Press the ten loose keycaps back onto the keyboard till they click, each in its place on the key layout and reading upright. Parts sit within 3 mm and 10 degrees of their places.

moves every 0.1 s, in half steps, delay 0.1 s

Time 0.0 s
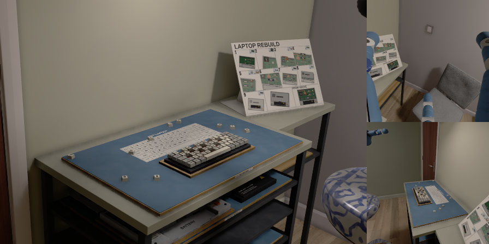C521 R643532607539507592587529460142t500418647i571541647m429541647e680520496

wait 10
R496504502499500503500
R485520506496498510500
R463548511489494524500
R438580513478490542500e474484522
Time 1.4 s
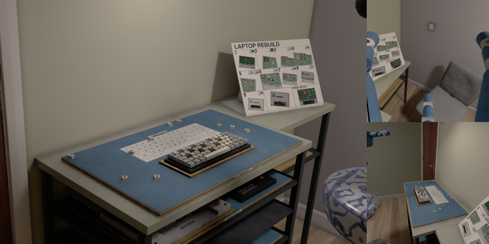C521 R640538608537514592585536461142t500418647i571541647m429541647e679519498

R415608510470492558500e462478529
R393630497463498572500e454476539
R375646481455506584500e446476547
R360652461448518593500e439476552
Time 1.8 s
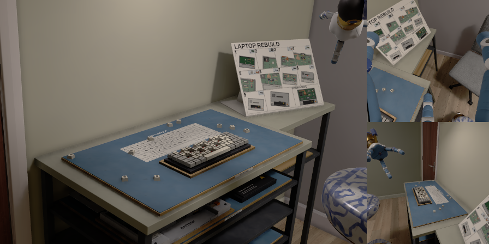C521 R617567607518552583558562448142t500418647i571541647m429541647e668514506

R350648442443530598500e434478554
R346634428439544597500e430484551
R350616422436556594500
R357594423436564585500
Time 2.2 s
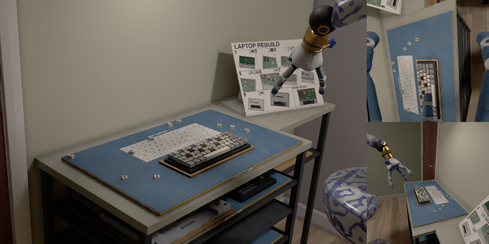C521 R587595593493583556499556417142t500418647i571541647m429541647e656511515

R372574432441566572500
R390558444447564559500
R412544457455558547500
R436530471463546535500
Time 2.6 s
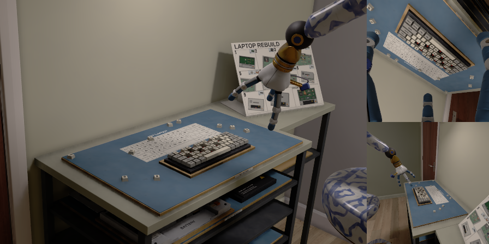C521 R559612578468591527435500424142t500418647i571541647m429541647e638511527

R457518481475530523500
R477508492488516512500
R492502497
R499500498499500503500
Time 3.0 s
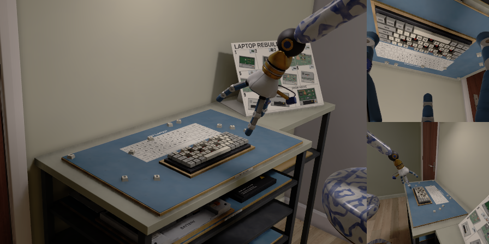C521 R552614575463590522425484436142t500418647i571541647m429541647e635511529

hold
hold
B501502500
B506508500
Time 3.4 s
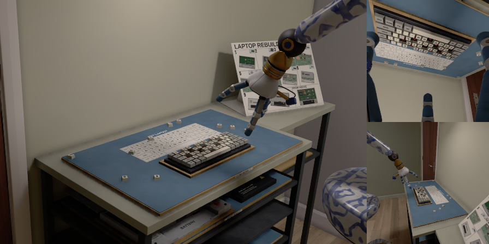C521 R552614575462590522425483436142t500418647i571541647m429541647e635511529

B513517499
B521527499
B527536499
B532542498
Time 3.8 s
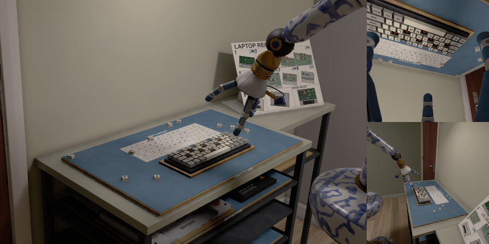C521 R539614573462590522425483436142t500418647i571541647m429541647e621511526

B536547498
B538550498
B538550498
B536547498
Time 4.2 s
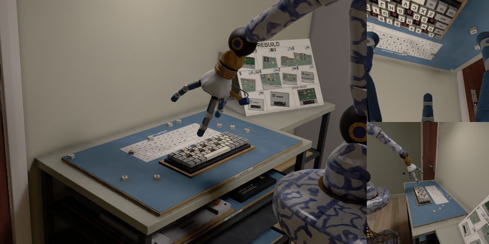C521 R516614569462590522425484436142t500418647i571541647m429541647e602511522

B533543499
B528537499
B522530499
B515521499
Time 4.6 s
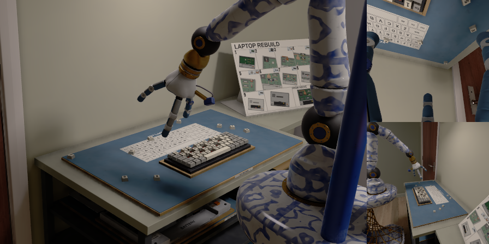C521 R493614565462590522424484437142t500418647i571541647m429541647e578511518

B508510499
hold
hold
hold
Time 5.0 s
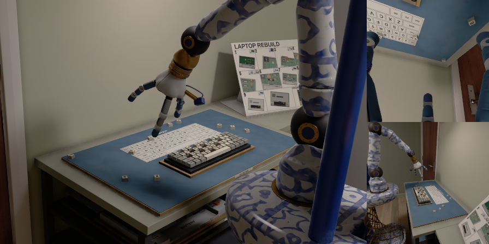C521 R489614564462590522424484437142t500418647i571541647m429541647e571511517

hold
hold
hold
R501504497499502498500t500506500i495497500m505497500
R500510496498502496500t500512500i490494500m510494500
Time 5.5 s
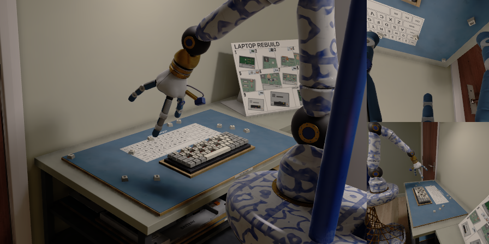C521 R489614564462590522424484437142t500418647i571541647m429541647e571511517

R501518493496504495500t500511500i490494500m510494500
R503524488495506493500t500509500i491495500m509495500
R505530485494510490500t500506500i491495500m509495500
R504534483493510488500t500505500i491495500m509495500
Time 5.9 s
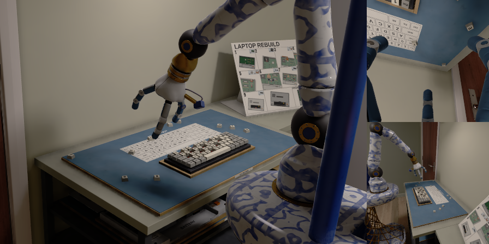C521 R490618562466592521422485440122t500431647i559534647m441534647e569512518

R504536483492510490500t500505500i491495500m509495500
R506538482492510490500t500507500i491495500m509495500
R506538482491510489500t500508500i491495500m509495500
R504538483491510489500t500508500i490494500m510494500
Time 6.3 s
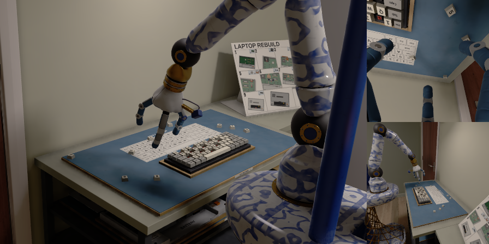C521 R491627558477596517415489448097t500440647i547527647m453527647e561514520

R503536481491510489500t500508500i490494497m510494497
R504536483492510490500t500508499i490494492m510494492
R506538482492510490500t500508499i490494488m510494488
R506538482489510489500t500509498i490494489m510494489
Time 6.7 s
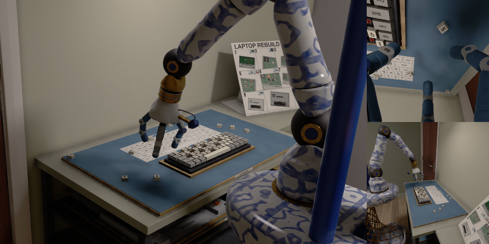C521 R492634554485598513411492454073t500449647i536521644m464521644e555516522

R504536483489510489500t500511493i491495493m509495493
R504534483490510491500t500512489i497498497m504498497
R506526482490510491500t500512489i497499499m503499499
R506516482490510491500t500510493i498499500m502499500
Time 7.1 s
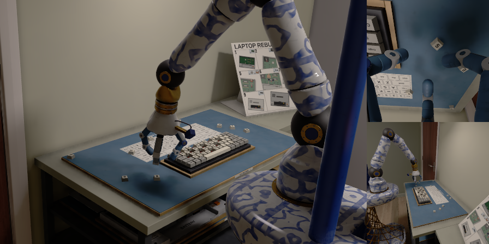C521 R494643550493600506408496462048t500463640i525514633m475514633e549520525

R503520486492510492500t500506499i496498498m504498498
R502528488493508494500t500504501i488493493m512493493
R501528493t500495501i500499500m500499500
R503522497497502499500t500499498i503501502m497501502
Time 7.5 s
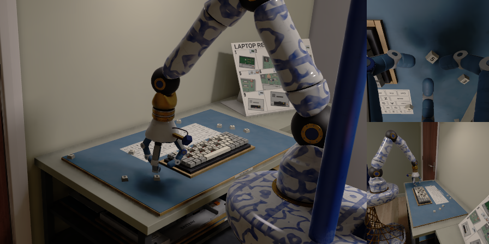C521 R495648547500600500405500469034t500472634i520512630m480512630e544523527

R502512499t500504497i502501502m497501502
R500504500t500504498i502502501m497502501
Rt500502500
Ri502501501
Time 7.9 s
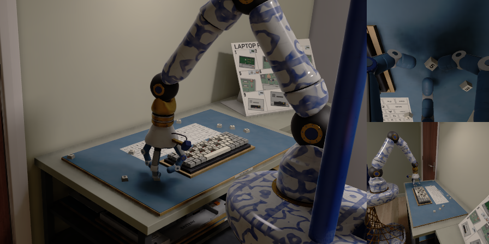C521 R495651546500600499405500470035t500474632i521512632m478512632e542524528

R500500500500502500500t500503501i498499501m502499501
R500506500500516500500t500509500i493496501m507496501
R500512500500530500500t500512500i490494500m510494500
R500514500500524500500t500501499i498499499m502499499
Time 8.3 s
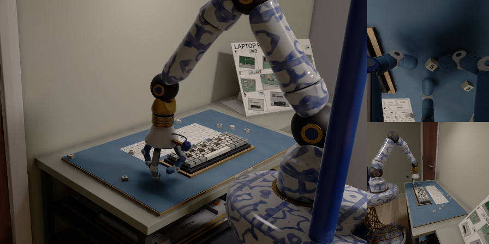C521 R495652546500600499402500478027t500479633i519511633m481511633e541525527

R500512500t500500499i498499498m502499498
R502506499t500501500i497498500m504498500
Rm504498501
Rt500504501
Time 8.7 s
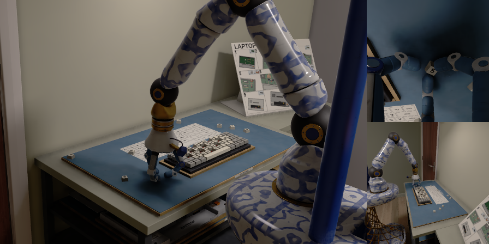C521 R495654546500600499401500485020t500482632i515509632m484509632e539525528

Rt500500499i499500498m501500498
Rm501500498
hold
hold
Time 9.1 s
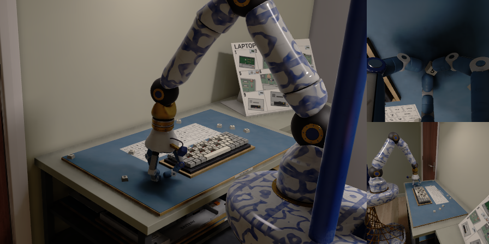C521 R495654546500600499401500485017t500483632i515508632m485508632e540525528

hold
hold
hold
R500488500
R500474500
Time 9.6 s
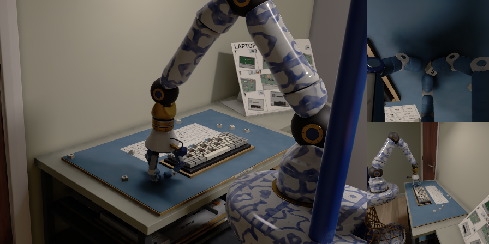C521 R495654546500600499401500485018t500483632i515508632m485508632e540525527

R502462506500508500500
R505456513500522500500
R512462523500540500500
R518472533499558498500
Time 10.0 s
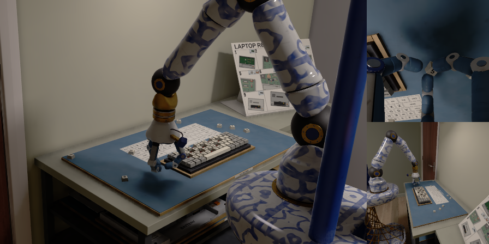C521 R496645548500600500400500497018t500483632i515508632m485508632e546521525

R523484545499576498500
R527492554500590500500
R530498557500596500500
R530500557500596500500
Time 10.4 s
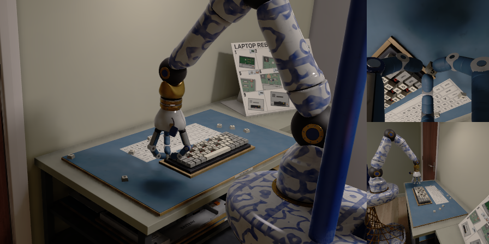C521 R501642558500600499416500555018t500483632i515508632m485508632e547521526

R528500556500596500500
R528500556500596500500
R530500555500596500500e484510503
R530500555500596500500
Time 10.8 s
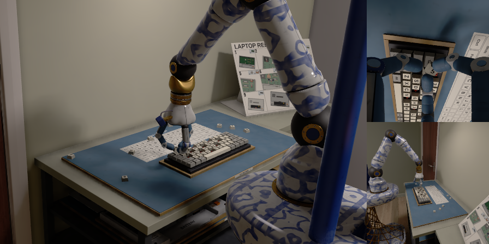C521 R508642571500600499475501597018t500483632i515508632m485508632e545522527

R528500556500596500500
R528502556499592498500
R524506546499580498500
R519510535502562499500
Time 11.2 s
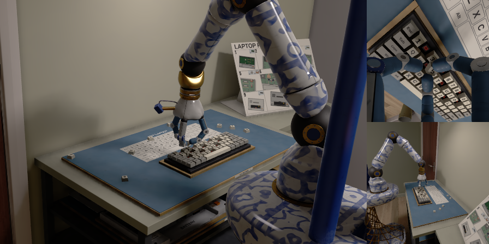C521 R513643582500600499538501593018t500483632i515508632m485508632e541525529

R512508523502540499500
R507506512500522500500
R504506505
hold
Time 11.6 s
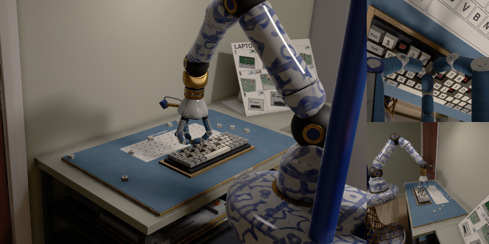C521 R516644587500600499567501574018t500483632i515508632m485508632e539527532

hold
R499498498
hold
hold
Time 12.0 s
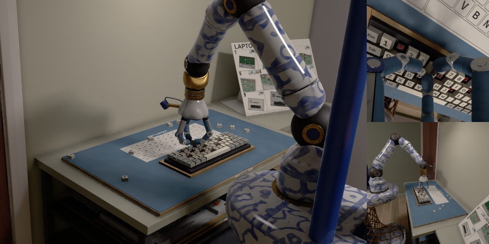C521 R516645587500600499567501574018t500483632i515508632m485508632e539527532

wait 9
R500504500502504499500
R503510501502506499500
R503512501
R501510502500502500500
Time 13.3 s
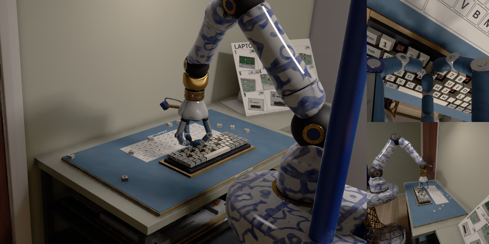C521 R516646587500600500569500573018t500483632i515508632m485508632e538528532

R500508500
hold
R500502500
hold
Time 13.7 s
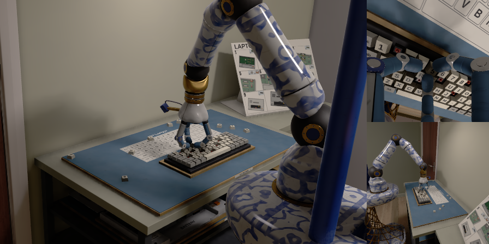C521 R516648587500600500569500572018t500483632i515508632m485508632e537529533

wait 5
Rt500499500i500501500m500501500
Rt500498501i501501501m499501501
Rt500498501i502502501m498502501
hold
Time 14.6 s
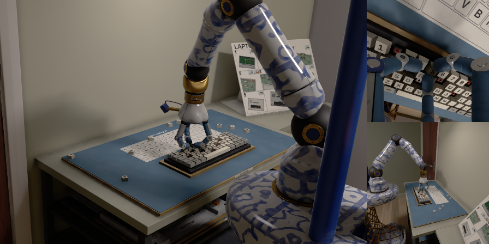C521 R516648587500600500569500572019t500482632i515508632m485509632e537529533

hold
hold
R504494505t500504500i497498500m503498500
R509490507t500505500i496497500m504497500
R509492507t500505500i496497500m504497500
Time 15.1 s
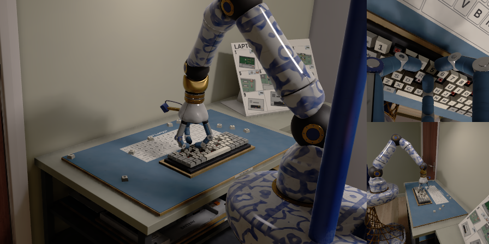C521 R517647588500600500569500572019t500483633i515509633m485509633e538528533

R504496505t500504500i496497500m505497500
R502500504t500504500i496498500m505498500
R501504502t500504500i495498500m505498500
R500510500t500504500i495498500m505497500
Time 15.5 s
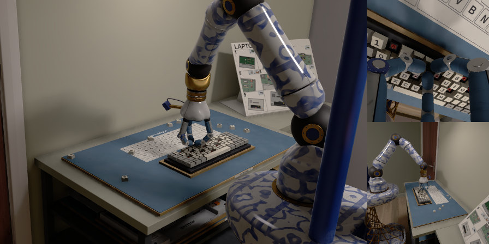C521 R518646589500600500569500572008t500488633i511506633m490506633e538528533

R500516500t500505500i495497500m505497500
R502520499t500505500i495497500
R501524497t500501499i499499499m501499499
R499526498t500501499i497499498m503498498
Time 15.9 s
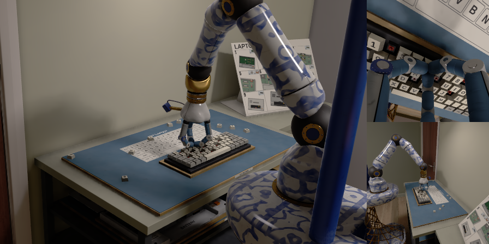C521 R518648589500600500569500572000t500492633i507504633m493504633e537529534

hold
Rm503498500
hold
R502520499i497499500
R502504499t500497501i502501501m498501501
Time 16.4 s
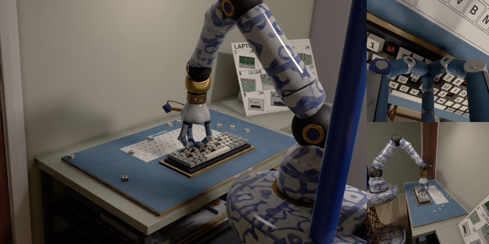C521 R518648589500600500569500572001t500492631i508504631m493504631e537529534

R500488500499498498500t500488503i510506502m490506502
R493482503499490498500t500483503i515509502m484509502
R482480510500480500500t500485502i513508501m486508501
R465486526500460500500t500492500
